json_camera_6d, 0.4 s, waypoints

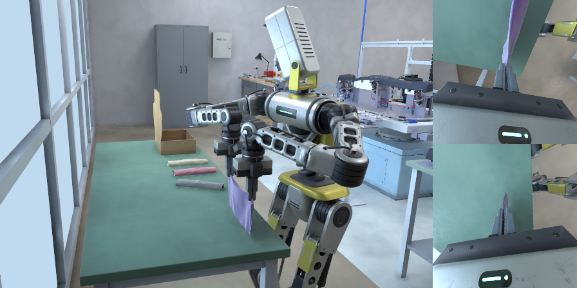R 48 104 1371, -2 97 24, 97 -5 26, 2. L 107 161 1169, -1 97 25, 97 -5 26, 2. Base. Camera 580, 2 -97 -25
{"right": {"position": [0.048, 0.104, 1.371], "rotation": [-0.261, -0.238, 0.936, 0.965, -0.046, 0.257], "gripper": 0.002}, "left": {"position": [0.107, 0.161, 1.169], "rotation": [-0.261, -0.243, 0.934, 0.965, -0.051, 0.257], "gripper": 0.002}, "base": [0.000, 0.000, 0.000]}

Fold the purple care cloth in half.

{"right": {"position": [0.032, 0.115, 1.369], "rotation": [-0.268, -0.239, 0.934, 0.963, -0.090, 0.253], "gripper": 0.003}, "left": {"position": [0.089, 0.168, 1.166], "rotation": [-0.268, -0.239, 0.933, 0.963, -0.093, 0.253], "gripper": 0.003}, "base": [0.000, 0.000, 0.000]}
